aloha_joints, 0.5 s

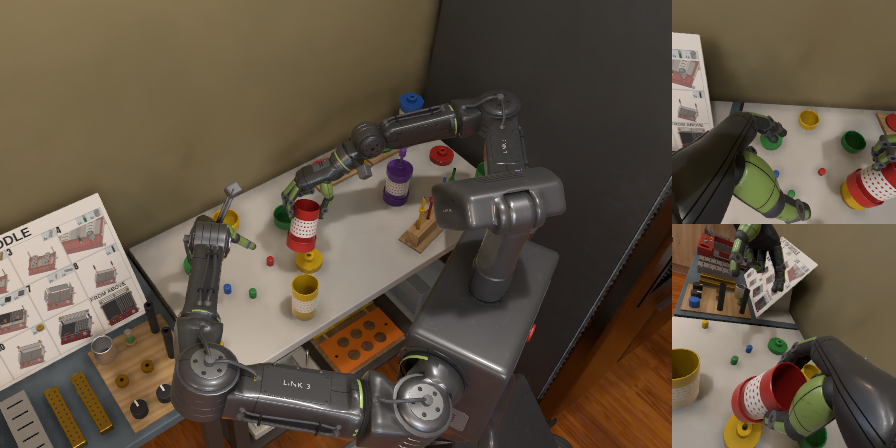R joints 99 70 -106 113 97 -33 9, 473 -203 1010, 1 31 -95, 83 53 18, 51, tips 14 13 124, 25 79 125, 5 79 125, -10 43 56, -22 42 51. L joints 104 30 -105 91 95 -41 73, 546 -18 1068, -22 -58 -79, -98 11 19, 87, tips 15 4 124, 24 -98 125, 6 -98 125, -10 -40 66, -22 -39 59. Torso joints 443. Base. Camera -28 694 2148, 28 -60 -75, -88 -48 5
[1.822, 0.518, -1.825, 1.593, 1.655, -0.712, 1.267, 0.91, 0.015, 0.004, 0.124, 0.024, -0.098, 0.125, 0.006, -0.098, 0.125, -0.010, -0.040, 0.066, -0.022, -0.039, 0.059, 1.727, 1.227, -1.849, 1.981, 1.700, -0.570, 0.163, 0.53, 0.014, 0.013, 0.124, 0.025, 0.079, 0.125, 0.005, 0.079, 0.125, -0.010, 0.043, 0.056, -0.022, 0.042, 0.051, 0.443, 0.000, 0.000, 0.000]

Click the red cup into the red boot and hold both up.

[1.655, 0.262, -1.562, 0.977, 2.153, -1.213, 0.639, 0.91, 0.015, 0.004, 0.124, 0.024, -0.098, 0.125, 0.006, -0.098, 0.125, -0.010, -0.041, 0.065, -0.021, -0.039, 0.059, 1.453, 0.969, -1.484, 1.648, 2.409, -0.684, -0.569, 0.37, 0.020, 0.064, 0.105, 0.021, 0.054, 0.119, 0.006, 0.054, 0.117, -0.011, 0.043, 0.056, -0.021, 0.041, 0.051, 0.442, 0.000, 0.000, 0.000]
